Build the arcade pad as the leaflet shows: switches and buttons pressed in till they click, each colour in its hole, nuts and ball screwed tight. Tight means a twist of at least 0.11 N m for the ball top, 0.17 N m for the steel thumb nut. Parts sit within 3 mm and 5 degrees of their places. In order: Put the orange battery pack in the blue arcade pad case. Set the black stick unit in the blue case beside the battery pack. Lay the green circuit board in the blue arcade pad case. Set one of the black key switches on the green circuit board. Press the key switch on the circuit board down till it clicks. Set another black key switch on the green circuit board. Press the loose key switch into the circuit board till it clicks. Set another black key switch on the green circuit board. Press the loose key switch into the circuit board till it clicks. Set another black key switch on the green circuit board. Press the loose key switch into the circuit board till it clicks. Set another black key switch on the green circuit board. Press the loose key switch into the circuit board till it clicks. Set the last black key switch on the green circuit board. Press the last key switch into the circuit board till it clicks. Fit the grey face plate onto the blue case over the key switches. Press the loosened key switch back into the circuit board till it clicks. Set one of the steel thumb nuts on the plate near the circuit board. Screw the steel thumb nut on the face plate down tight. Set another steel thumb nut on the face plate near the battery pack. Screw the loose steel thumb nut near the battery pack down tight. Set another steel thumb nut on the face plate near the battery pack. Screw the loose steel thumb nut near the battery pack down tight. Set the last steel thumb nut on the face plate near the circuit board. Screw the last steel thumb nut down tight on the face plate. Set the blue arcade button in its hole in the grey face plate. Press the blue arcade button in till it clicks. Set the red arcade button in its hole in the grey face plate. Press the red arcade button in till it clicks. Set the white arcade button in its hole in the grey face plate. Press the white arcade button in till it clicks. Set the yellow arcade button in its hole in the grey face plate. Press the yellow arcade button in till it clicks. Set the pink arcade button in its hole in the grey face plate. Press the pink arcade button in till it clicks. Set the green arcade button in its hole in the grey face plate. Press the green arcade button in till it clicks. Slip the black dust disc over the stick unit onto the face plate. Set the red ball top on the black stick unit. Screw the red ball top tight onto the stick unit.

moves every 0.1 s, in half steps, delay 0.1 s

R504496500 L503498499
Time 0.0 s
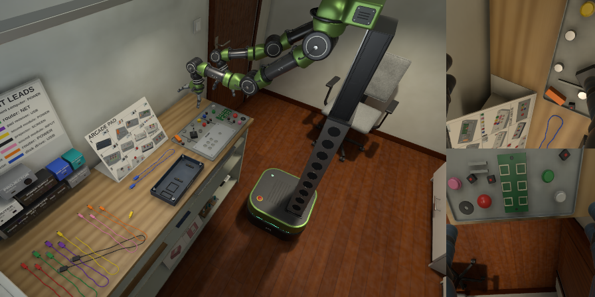C546 R515744620500600500413500550126t500425646i512574647m488574647e582661614 L461737586459588524576548456126t500575645i512426647m488426647e546675537

B501502501
B504508505
R505498498 B507517511
B511525517
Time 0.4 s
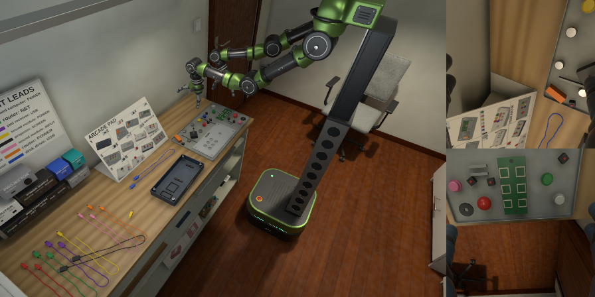C546 R513743619500600500413500549126t500425646i512574647m488574647e580660613 L459737584458588523576548457126t500575645i512426647m488426647e545674536

B515533522
B518541526
B520548530
B522553534
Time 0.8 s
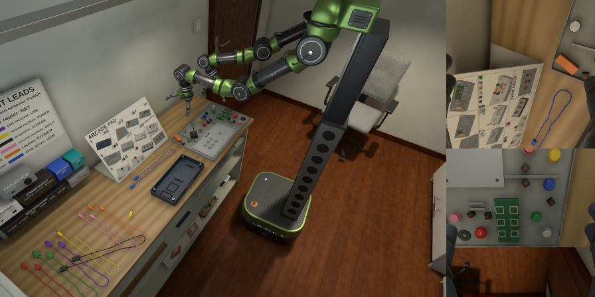C546 R495744599500600500410500543126t500425646i512574647m488574647e564660601 L443737561457588520579548462126t500575645i512426647m488426647e534674521

B524557538
B526561541
B527564542
B527566543
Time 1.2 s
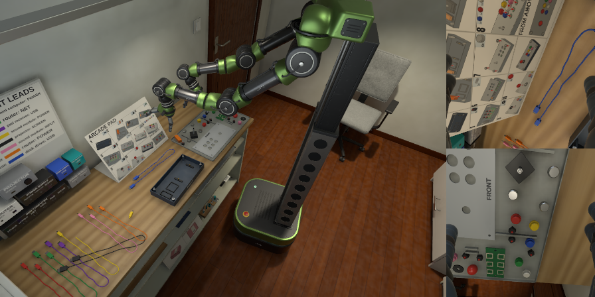C546 R469744565500600500406500533126t500425646i512574647m488574647e538661576 L422737521455588515583548471126t500575645i512426647m488426647e517674493

B527567544
B528567544
B527564542
B526561540
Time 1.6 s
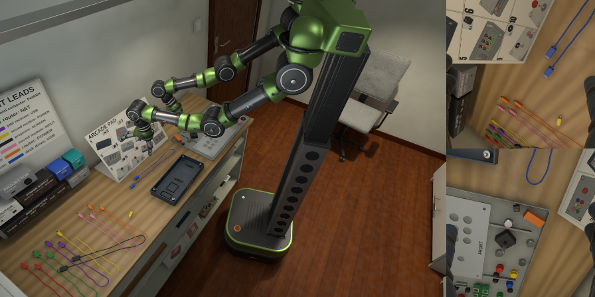C546 R444744523500600500402500520126t500425646i512574647m488574647e512661543 L403737474453588510586548482126t500575645i512426647m488426647e501675458

B524557537
B522552534
B519546530
B517540526
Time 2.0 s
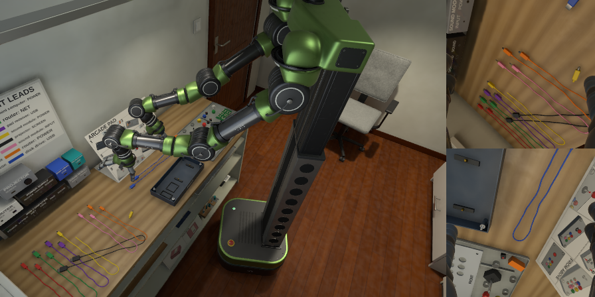C546 R427744486500600500400500510126t500425646i512574647m488574647e492661511 L391738432453588505588548491126t500575645i512426647m488426647e490675426

B514532521
B511524516
B507516511
B504508505
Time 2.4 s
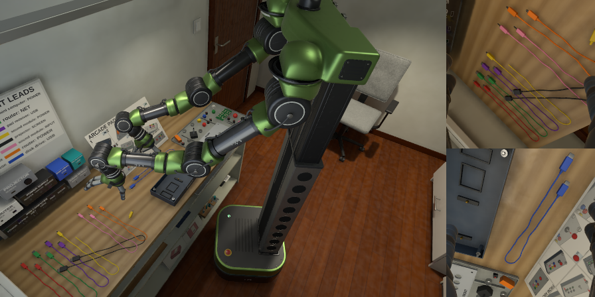C546 R420744465500600500400500504126t500425646i512574647m488574647e482661492 L387738409453588502588548497126t500575645i512426647m488426647e486675407

hold
hold
hold
hold
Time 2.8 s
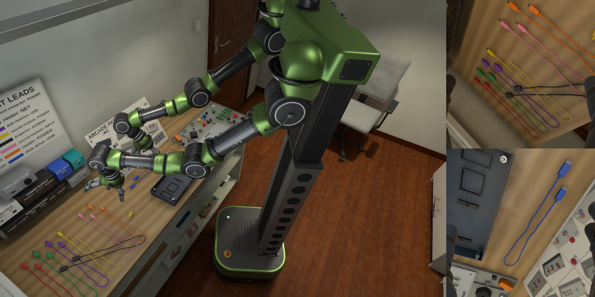C546 R419744464500600500400500504126t500425646i512574647m488574647e481661490 L387737408452588502588548497126t500575645i512426647m488426647e485675405

hold
hold
hold
hold
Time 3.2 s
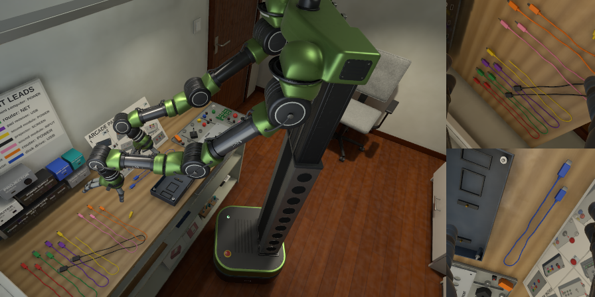C546 R419744463500600500400500504126t500425646i512574647m488574647e480661489 L387738408453588502588548497126t500575645i512426647m488426647e485674404

L505496504
hold
hold
hold
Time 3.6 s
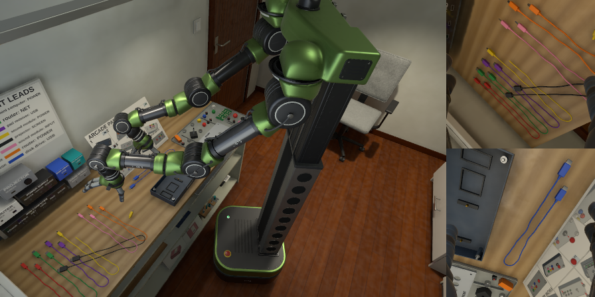C546 R419744464500600500400500504126t500425646i512574647m488574647e481661489 L387737408452588502588548497126t500575645i512426647m488426647e485675404

hold
R505500503 L502500501
R505512503e494506499 L504512502e494510499
R505528503e494524499 L504528502e494526499
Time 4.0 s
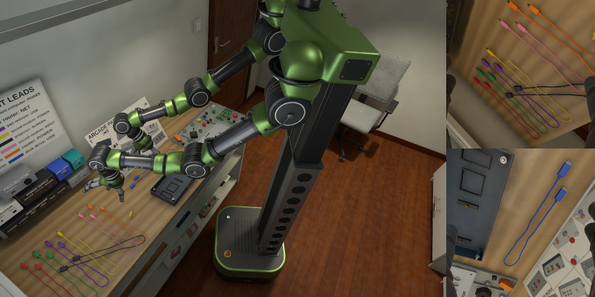C546 R419744464500600500400500504126t500425646i512574647m488574647e481661489 L387738408452588502588548497126t500575645i512426647m488426647e485675404

R505544503e494538499 L504544502e496542500
R504546502e494542499 L502546501e494546499
R504536502e494532499 L502536501e494536499
hold
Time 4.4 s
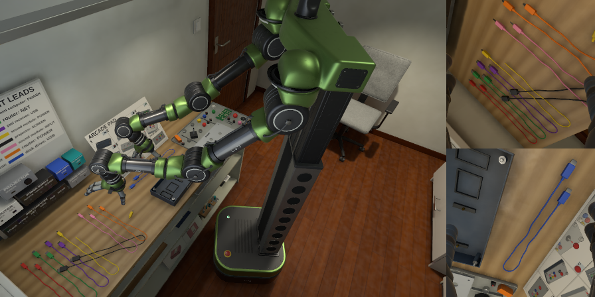C546 R419750464500600500400500504126t500425646i512574647m488574647e480666489 L387744408452588502588548497126t500575645i512426647m488426647e485680405

hold
hold
hold
R501518521506510505500t500507500i500493500m500493500 L499488484499498506500
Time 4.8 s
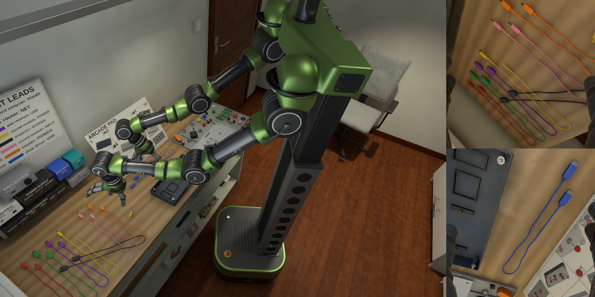C546 R419752464500600500400500504126t500425646i512574647m488574647e481670489 L387746408452588502588548497126t500575645i512426647m488426647e485683404

R496536540513522510500t500512500i500488500m500488500 L495476464500494513500
R499552564520534514500t500511500i500489500m500489500 L490456438500488522500
R505556578524544514500t500511499i500490499m500490499 L488440417500484529500
R516556596528560516500t500511500i500489500m500489500 L492424399499482535500
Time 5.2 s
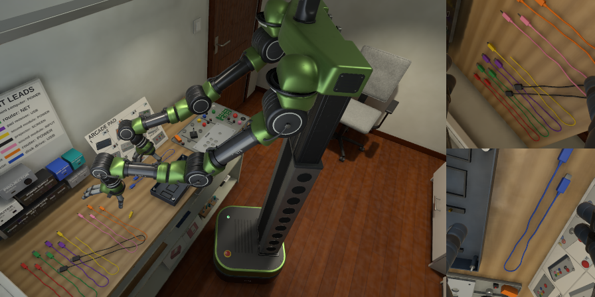C546 R418758470496600507401495515108t500437646i512562647m488562647e482671491 L386742402446584500584554500126t500575645i512426647m488426647e488685403

R524552609530574516500t500511500i500489500m500489500 L502414388498480537500
R535540614526586515500t500512500i500488500m500488500 L512406386497480539500
R544524614521594512500t500511500i500489500m500489500 L521402386495480538500
R552510609514598509500t500511500i500489500m500489500 L530398390493480539500
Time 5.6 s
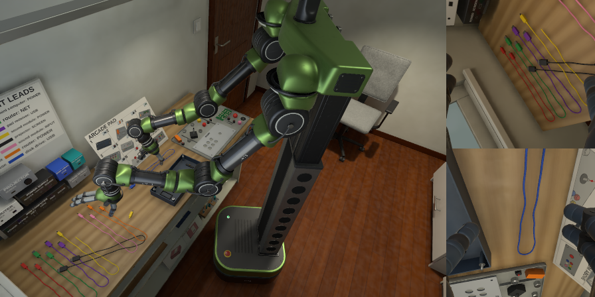C546 R421766487495597525416482551081t500450646i512548647m488548647e489682498 L385728384431572493572569508126t500575645i512426647m488426647e495691397

R558504607506600507500t500511500i500488500m500488500 L539398395493480539500
R560500606498602508500t500512500i500488500m500488500 L548396399493480539500
R560502608493602510500t500512500i500488500m500488500 L557396403492480536500
R557506609489600510500t500512500i500488500m500488500 L565394409490480535500
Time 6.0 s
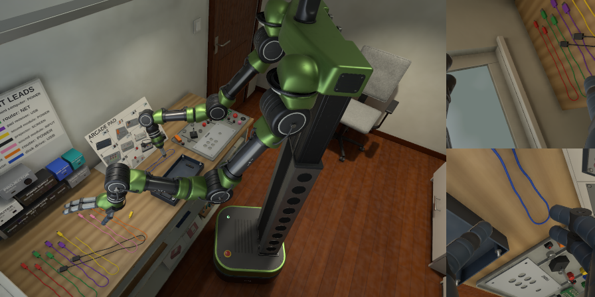C546 R430767504505596528455478587054t500464646i512535647m488535647e502693508 L391712367419556483555583512126t500575645i512426647m488426647e504696393

R552512609488600512500t500503499i500497499m500497499 L572394414490480535500
R547518611487598514500t500512497i500491498m500491498 L577394421490480535500
R544522612486598516500t500503500i500498500m500498500 L583394427489482532500
R541528615487598518500t500511498i500492499m500492499 L589396434489482532500
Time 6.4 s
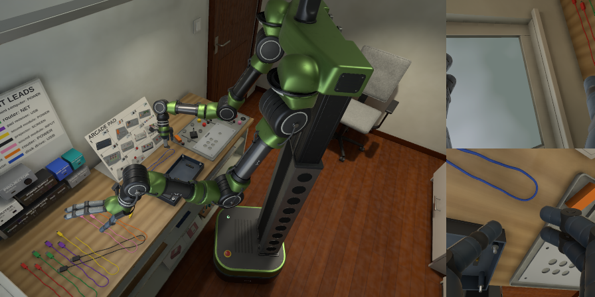C546 R437769521511598516508483598034t500475644i512526646m488526646e516700517 L402695354412539471537592512126t500575645i512426647m488426647e514700391

R540532616489598519500t500499501i500499501m500499501 L594396441487482532500
R538534615491594520500t500506498i500495499m500495499 L595402450488482530500
R537534608491584518500t500497502i500501501m500501501 L589408458487484527500
R532530591495568515500t500497501 L574426469490488522500
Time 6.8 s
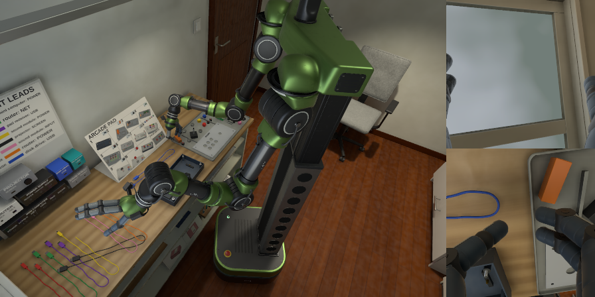C546 R443774539507600504558493581025t500480644i512522646m488522646e529704521 L416679344411522461520597509126t500575645i512426647m488426647e523704391

R525524569497552512500 L558444476492490516500
R514514544500532509500 L535466486
hold
R505502509501506503500 L508494497
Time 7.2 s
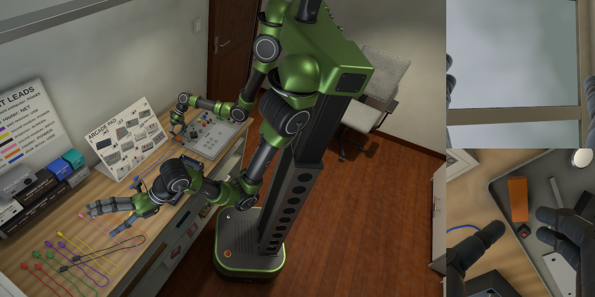C546 R446778550501600500579499562030t500476645i512523647m488523647e535706522 L424670340411513456512599506126t500575645i512426647m488426647e528705392

hold
hold
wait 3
R503496499 L504496500
hold
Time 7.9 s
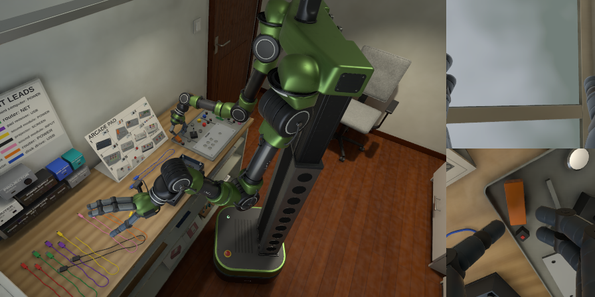C546 R447778550501600500580499561030t500476645i512523647m488523647e536706521 L425670340411513456511599506126t500575645i512426647m488426647e528705392

hold
hold
hold
R499512502
R496526505500502500500
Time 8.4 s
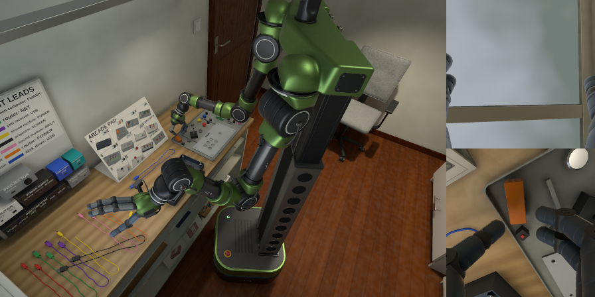C546 R447778550501600500580499561030t500476645i512523647m488523647e536706521 L425669340411513456511599506126t500575645i512426647m488426647e528705392

R490542506
R489550508
R493548506
R496540503
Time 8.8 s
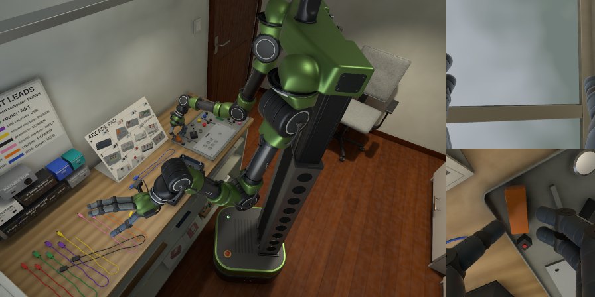C546 R445783551501600500580499560030t500476645i512523647m488523647e534705523 L425669340411513456511599506126t500575645i512426647m488426647e528705392

R499524502
hold
R502504501
hold
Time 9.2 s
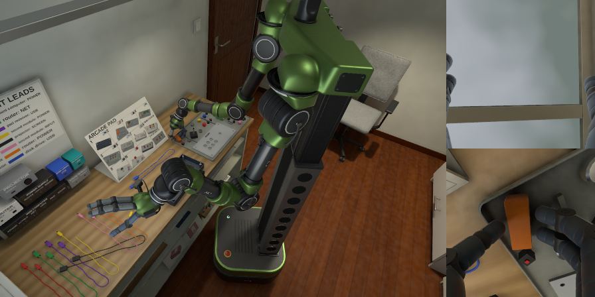C546 R445788551501600500580499560030t500476645i512523647m488523647e531705524 L425669340411513456511599506126t500575645i512426647m488426647e528705392

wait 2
Rt500505500i500495500m500495500
hold
Rt500505500i500494500m500494500
Rt500505500i500494500m500494500
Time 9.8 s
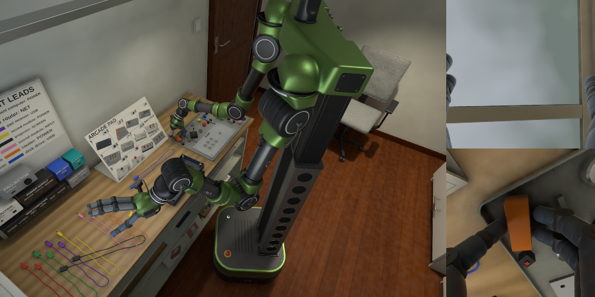C546 R445788552501600500580499560024t500479645i512520647m488520647e531705524 L425670340411513456511599506126t500575645i512426647m488426647e528705392

Rt500505500i500494500m500494500
Rt500501499i500498499m500498499
Rt500504498i500497498m500496498
Rt500508496i500494497m500494497
R503492499500498500500t500509497
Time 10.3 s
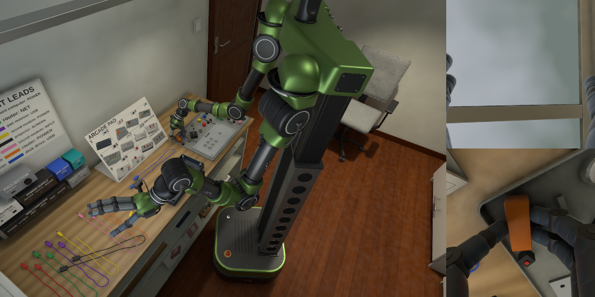C546 R445789551501600500580499560019t500481645i512517647m488517647e531705524 L425669340411513456511599506126t500575645i512426647m488426647e528705392

R503478499500492500500i500494498m500494498
R504472500499474502500
R506476501499448502500
R508486502500422500500
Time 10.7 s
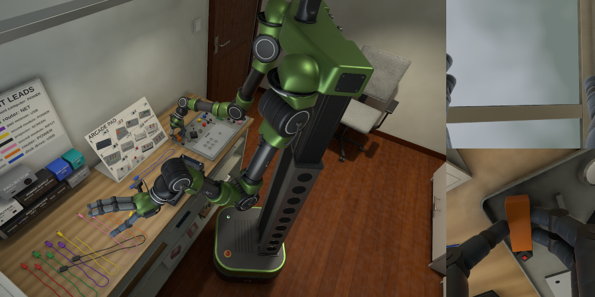C546 R445786551500600500575499566018t500482645i512516646m488517647e532705524 L425669340411513456511599506126t500575645i512426647m488426647e528705392

R510494502500404500500
R510498502498396499500
R511498501498394499500
R511500501498404499500
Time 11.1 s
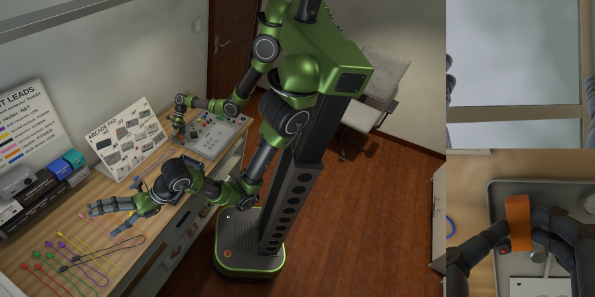C546 R446785552500600501534499594018t500482645i512516646m488517647e526703527 L425670340411513456511599506126t500575645i512426647m488426647e528705392

R510502498498418499500
R509508500498442499500
R505518498498466499500
R504520500
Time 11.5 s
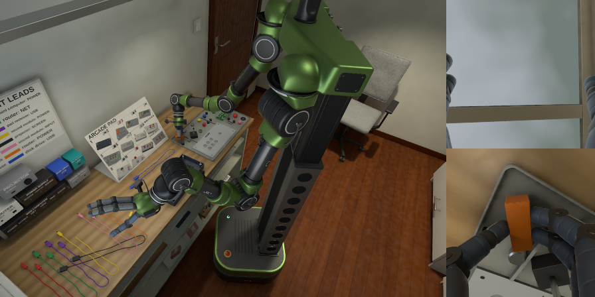C546 R448786552500600500492500600018t500482645i512516646m488517647e518699531 L425669340411513456511599505126t500575645i512426647m488426647e528705392

R503516499
hold
hold
hold
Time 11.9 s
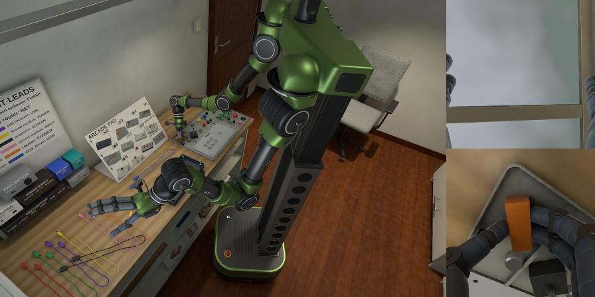C546 R448789552500600500488500599018t500482645i512516646m488516647e516698532 L425669340411513456511599505126t500575645i512426647m488426647e528705392

hold
Rt500504499i500497499m500497499
R502498501t500499500i500499500m500499500
R502496501t500498500i500502500m500502500
R502494501t500497500i500503500m500503500
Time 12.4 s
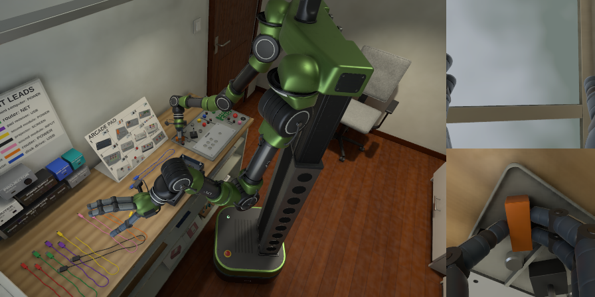C546 R448789552500600500488500599019t500481645i512517647m488517647e516698532 L425669340411513456511599506126t500575645i512426647m488426647e528705392

R502482501t500497500i500504500m500504500
R501470498i500504500m500504500
R501460498i500504500m500504500
R503458499t500499500
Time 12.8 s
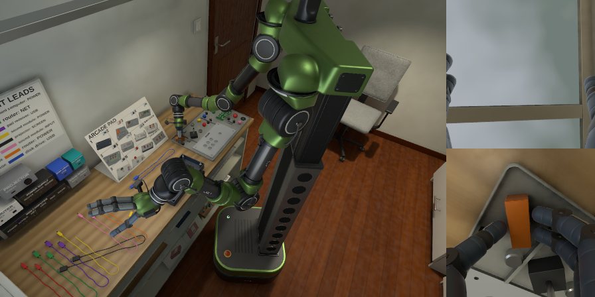C546 R448787552500600500488500599026t500477645i512520647m488520647e517698532 L425669340411513456511599505126t500575645i512426647m488426647e528705392

R503468499
Rt500499500
hold
hold
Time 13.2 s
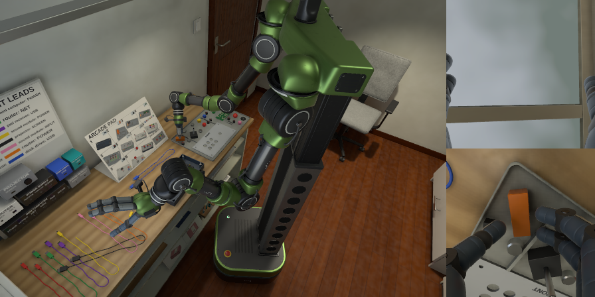C546 R448781552500600500488500599029t500476645i512523647m488523647e519700531 L425669340411513456511599506126t500575645i512426647m488426647e528705392

hold
B500500505
B500499518
B501498536
B501498551
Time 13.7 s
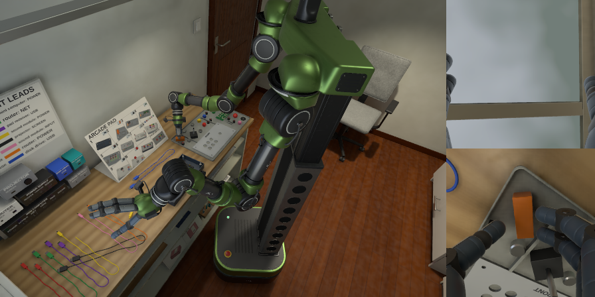C546 R446781549500600500486500599030t500476645i512523647m488523647e517700530 L428669338412513454511599506126t500575645i512426647m488426647e529705391

B502498560
B501497562
B501497556
B501498543
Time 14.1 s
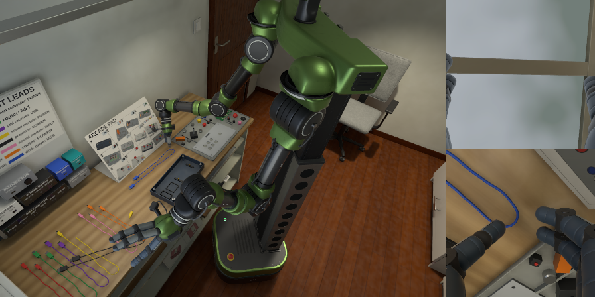C546 R432781529500600500470500595030t500476645i512523647m488523647e505700521 L448670317421513440510599508126t500575645i512426647m488426647e540705386

B501499525
hold
hold
hold
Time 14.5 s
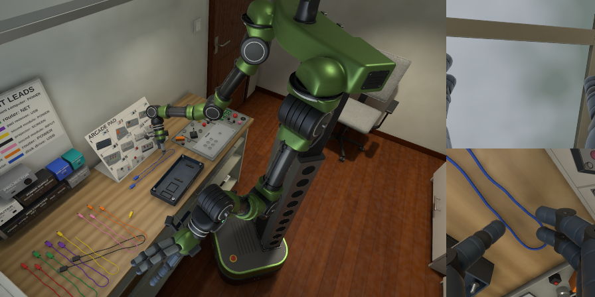C546 R426781517500600500462500593030t500476645i512523647m488523647e500700516 L460670307426513434509599508126t500575645i512426647m488426647e546705384

hold
hold
R508498511500518500500t500496500i500504500m500504500
R517498521500538500500t500487500i500513500m500513500
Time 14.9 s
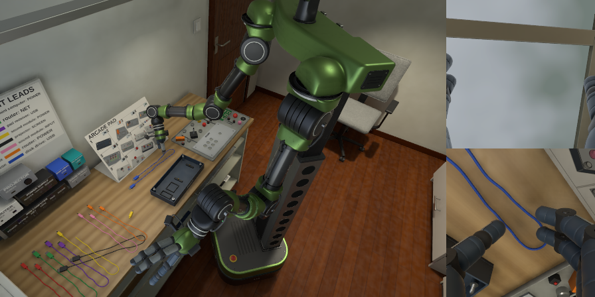C546 R426781517500600500463500593030t500476645i512523647m488523647e500700516 L460669308426513434510599508126t500575645i512426647m488426647e546705384

R529496541500568500500t500485500i500515500m500515500
R539496554500592500500
R547494564500610500500
R552494569500620500500
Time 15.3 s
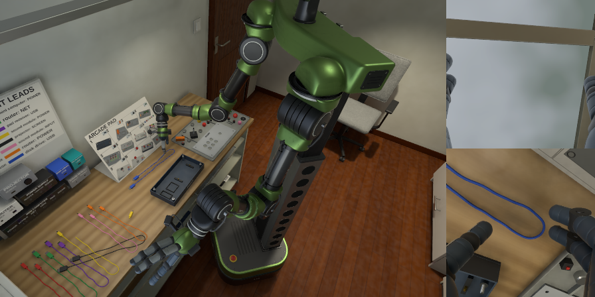C546 R430781524501600500498500600058t500462645i512537647m488537647e508702516 L460669308426513434510599508126t500575645i512426647m488426647e546705384

R553494571499626502500
R553494571501630503500
R552494573502630501500
R552494573502630501500
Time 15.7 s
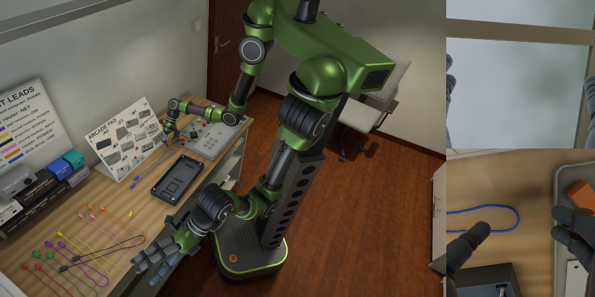C546 R438780535500600500562500578061t500461645i512538647m488538647e523707514 L460669308426513434510599508126t500575645i512426647m488426647e546705384

R551494570502624501500
R547496564502614501500
R539496554501594503500
R529496542502572501500
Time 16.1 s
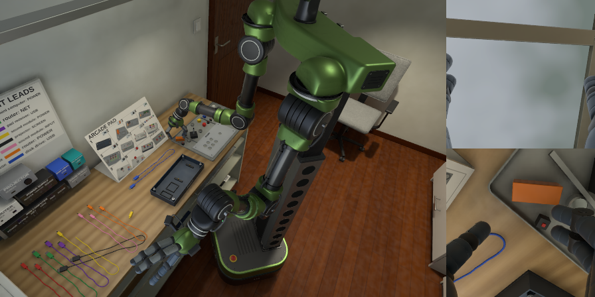C546 R445779546501600499597500523061t500461645i512538647m488538647e535708509 L460669308426513434510599508126t500575645i512426647m488426647e546705384

R517498526502546501500
hold
hold
R503498504
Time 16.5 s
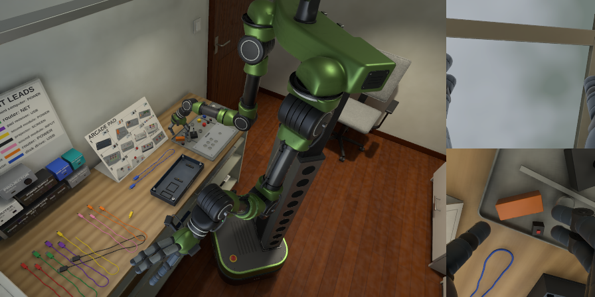C546 R448779550500600499600500497061t500461645i512538647m488538647e539708507 L460670307426513434510599508126t500575645i512426647m488426647e546705384

hold
hold
R502520501
R502538501502498501500
R502552501
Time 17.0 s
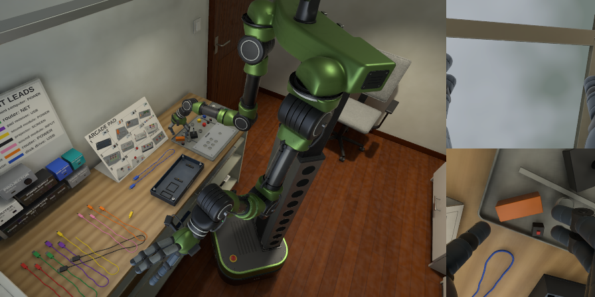C546 R448780550500600500600500497061t500461645i512538647m488538647e539708507 L460669307426513434510599508126t500575645i512426647m488426647e546705384

R502552501
R503538499
hold
hold
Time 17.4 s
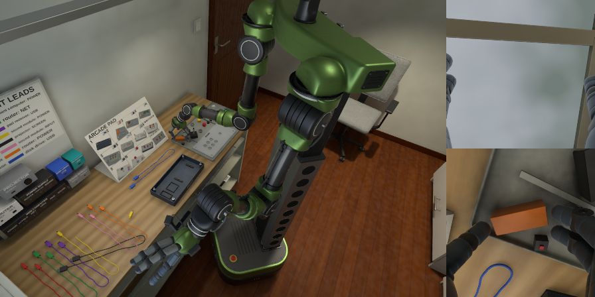C546 R448788550500600500600500498061t500461645i512538647m488538647e537708508 L460670308426513434510599508126t500575645i512426647m488426647e546705384

hold
hold
R502500501t500504500i500496500m500496500
Rt500505500i500495500m500495500
Rt500505500i500495500m500495500
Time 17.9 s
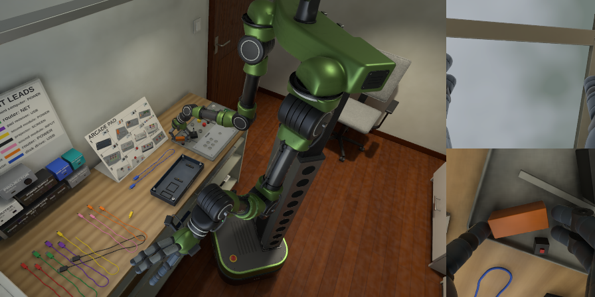C546 R448789550500600500600500498060t500461645i512538647m488538647e537708508 L460669307426513434510599508126t500575645i512426647m488426647e546705384

Rt500505500i500495500m500495500
Rt500502500i500498500m500498500
Rt500507499i500494499m500495499
Rt500512497i500490498m500493498
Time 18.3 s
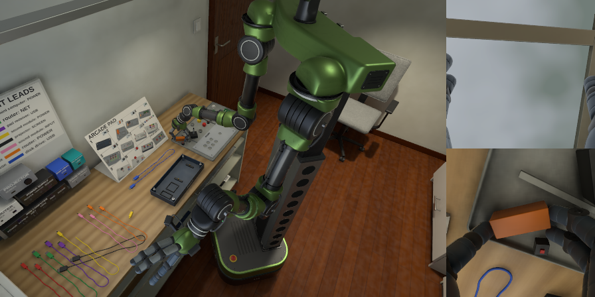C546 R448789550500600500600500498051t500465646i512535647m488532647e537708508 L460670308426513434510599508126t500575645i512426647m488426647e546705384

Rt500513497i500489498m500492498
R502496501t500513497i500486497m500492498
R501478498i500484497m500495499
R501456494500496500500t500511498i500483497
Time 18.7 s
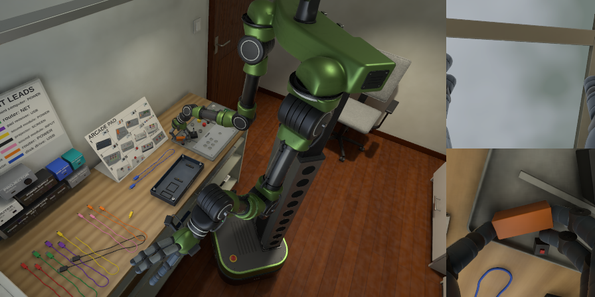C546 R448789550500600500600500498044t500469644i512536647m488525645e537708508 L460669308426513434510599508126t500575645i512426647m488426647e546705384

R498434471500478500500
R497426441500458500500t500510499i500486498
R493442402500430500500t500509499m500500501
R491466374500410500500t500508499i500487498m500501501
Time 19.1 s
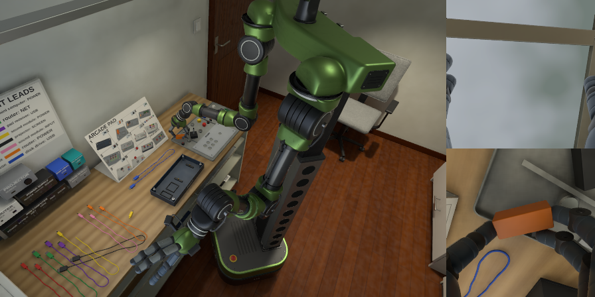C546 R448781547500600501600500507043t500469645i512536647m488522644e540708506 L460669308426513434510599508126t500575645i512426647m488426647e546705384

R491486356498396499500t500506499i500488498m500502501
R490494349498392499500t500504499i500489498m500503500
R489498346497390501500i500490499m500504501
R490500345497388501500t500503500i500491499
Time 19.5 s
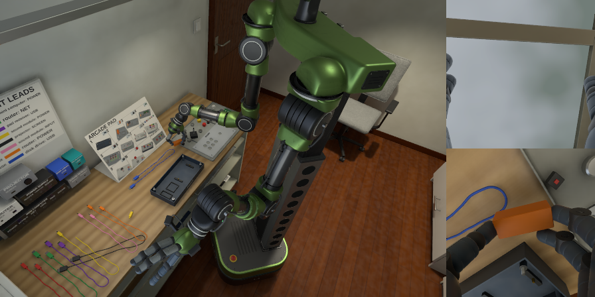C546 R446776526500600501584499555044t500469645i512536647m488524645e542708506 L460670307426513434510599508126t500575645i512426647m488426647e546705384

R490500345497388501500t500506499i500488498m500501500
R490500345496388498500t500509498i500486497m500498499
R490500345496388498500i500486498m500497499
R490500345496388498500
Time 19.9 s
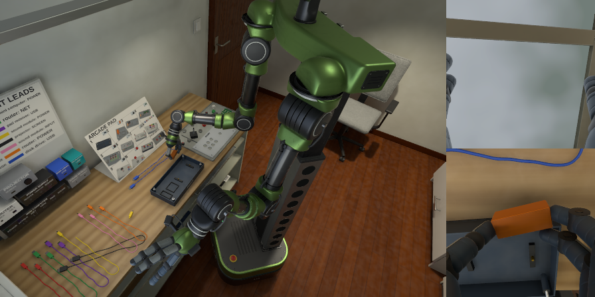C546 R445777502499600501538499592046t500468645i512535647m488526645e537708508 L460669307426513434510599508126t500575645i512426647m488426647e546705384

R489500342498388499500
R489500342498388499500
R489500342498388499500t500508499i500488498
R491500345498390499500t500507499m500501500
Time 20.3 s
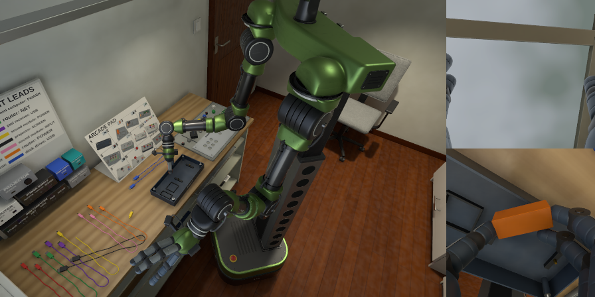C546 R443777480499600501486499599044t500468645i512536647m488524645e524707505 L460670307426513434510599508126t500575645i512426647m488426647e546705384

R493510357498398499500
R493522375499412497500t500506499i500489498
R496536414499438497500i500488498
R499540451498464499500i500487498
